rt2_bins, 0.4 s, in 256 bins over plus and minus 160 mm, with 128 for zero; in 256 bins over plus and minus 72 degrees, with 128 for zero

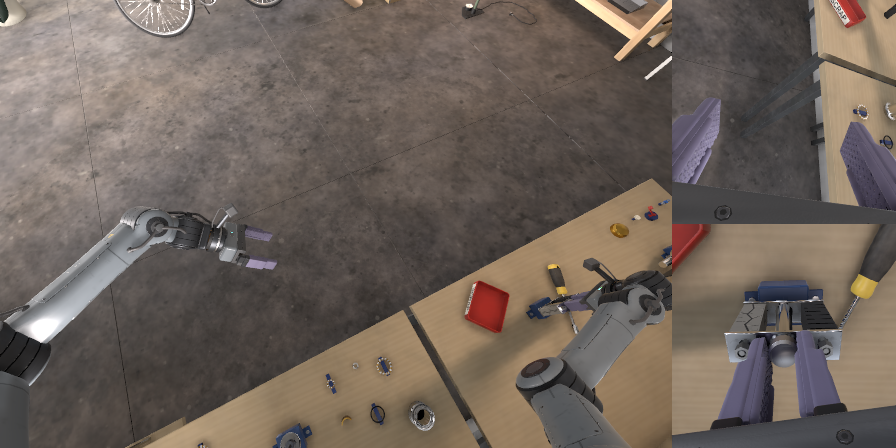R 300 -701 150, 0 0 -100, 53 -85 0, 21. L 461 171 260, -4 -80 -59, -89 -24 38, 94. Base. Camera 219 -2 971, 40 -2 -92, -4 -100 0

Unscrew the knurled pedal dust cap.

0 128 129 129 128 128 212 255 128 128 128 128 128 128 0 128 128 128
